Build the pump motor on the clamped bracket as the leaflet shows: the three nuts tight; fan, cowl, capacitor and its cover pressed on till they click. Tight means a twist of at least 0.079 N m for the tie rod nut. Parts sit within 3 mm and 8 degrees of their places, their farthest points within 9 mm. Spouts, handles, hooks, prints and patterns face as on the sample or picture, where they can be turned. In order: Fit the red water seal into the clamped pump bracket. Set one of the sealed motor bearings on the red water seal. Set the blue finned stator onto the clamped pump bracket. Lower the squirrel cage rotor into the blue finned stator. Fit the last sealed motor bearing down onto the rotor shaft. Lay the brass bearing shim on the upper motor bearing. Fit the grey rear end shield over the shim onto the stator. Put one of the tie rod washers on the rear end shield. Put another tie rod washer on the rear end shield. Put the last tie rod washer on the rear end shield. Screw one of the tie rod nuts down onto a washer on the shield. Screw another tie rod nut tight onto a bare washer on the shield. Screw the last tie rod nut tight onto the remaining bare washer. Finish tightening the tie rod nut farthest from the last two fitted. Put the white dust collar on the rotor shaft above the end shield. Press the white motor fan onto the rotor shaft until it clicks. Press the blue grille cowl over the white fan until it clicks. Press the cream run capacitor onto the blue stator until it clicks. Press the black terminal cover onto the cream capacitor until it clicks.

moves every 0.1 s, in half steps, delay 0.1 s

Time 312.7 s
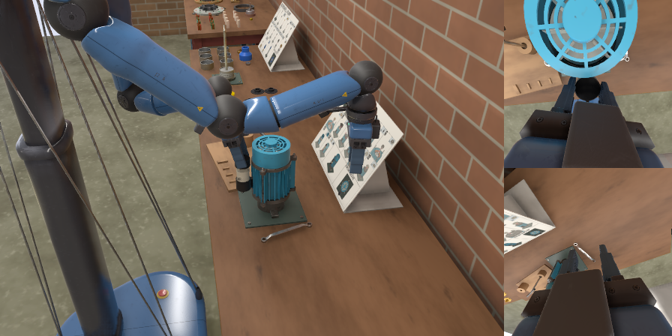C533 R560655493500600500488500401043e483613482 L489679539526597497489500401045e406641577

L498520501
L500518500
L498520501
L498520501
L496526501
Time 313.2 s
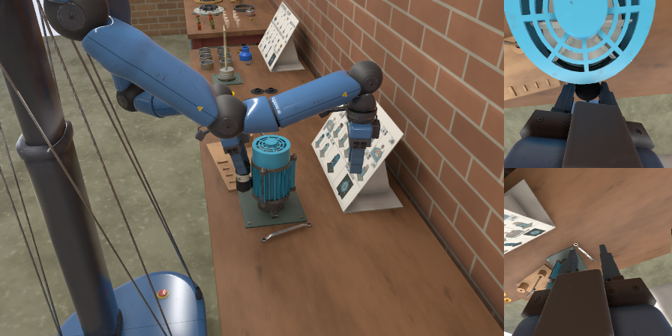C533 R560655493500600500488500401043e483613482 L490684539526597497489500401045e405641578

L496532501
L494534502
hold
hold
hold
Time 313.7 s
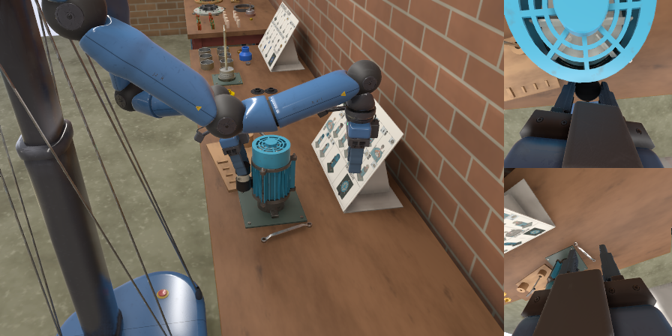C533 R560654493500600500488500401043e482613482 L489685538528596497489500401045e405641578

L496522501
L496516501
L498510501
L498504501501500504510
L498502501501500504508
hold
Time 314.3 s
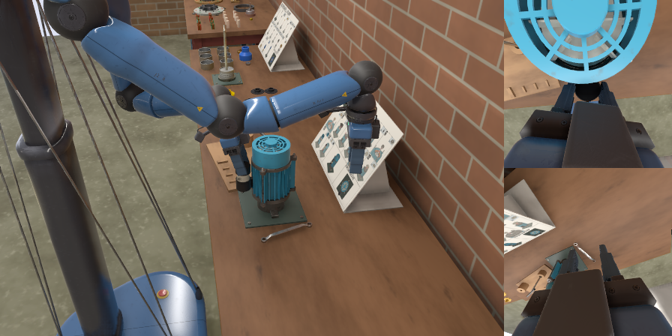C533 R560655493500600500488500401043e483613482 L490685538527596497489500401045e405642578

hold
hold
hold
L500498500
hold
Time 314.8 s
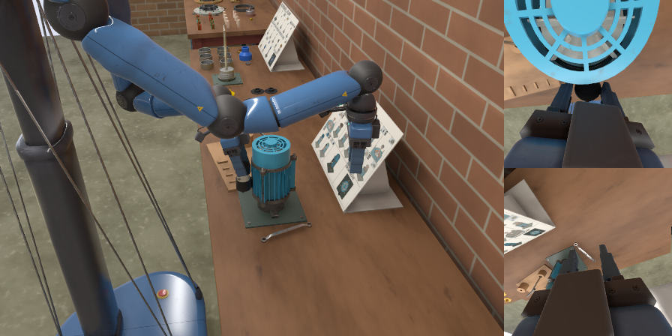C533 R560654493500600500488500401043e483613482 L489685539526597498489500401053e405642578

hold
hold
L494484500
L490466502
L486460507500498500500
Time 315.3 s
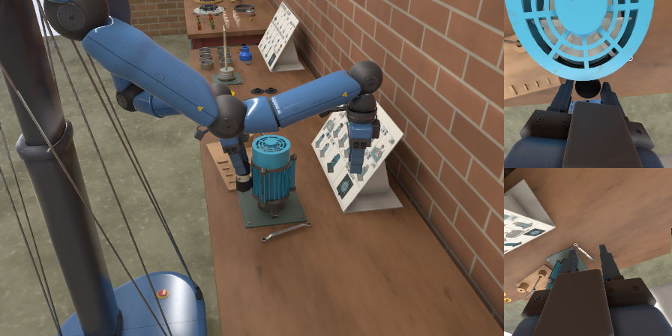C533 R560655493500600500488500401043e483613482 L489682539526597498489500401053e405642578

L481462518499494503500
L471472543499484509500
L463484567501474515500
L459500584500468517500
L457514591498466518500
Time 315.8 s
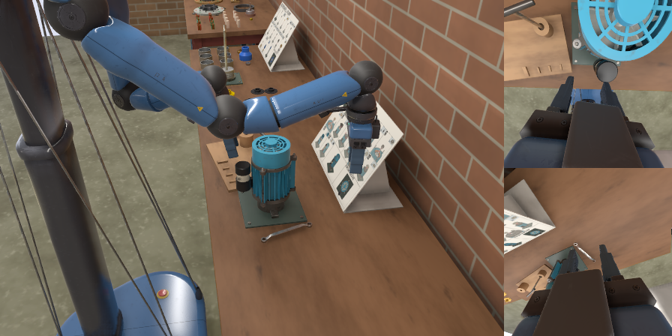C533 R560655493500600500488500401043e483613482 L481675550518598501504500400053e402642580

L456522593498466518500
L457526591498466518500
L462526580497468514500
L466524568496474512500
L476520550498486507500
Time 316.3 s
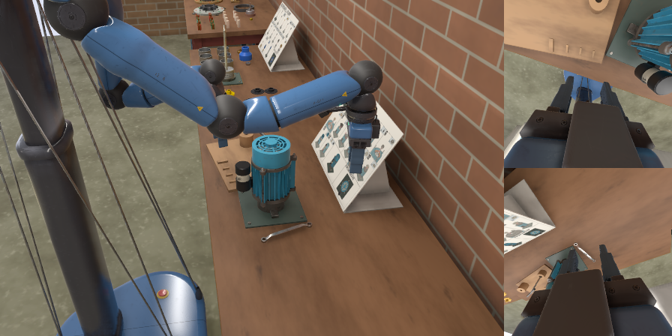C533 R560655493500600500488500401043e483613482 L470681574503600500535499406053e391641581

L487518528
L494512513
hold
hold
hold
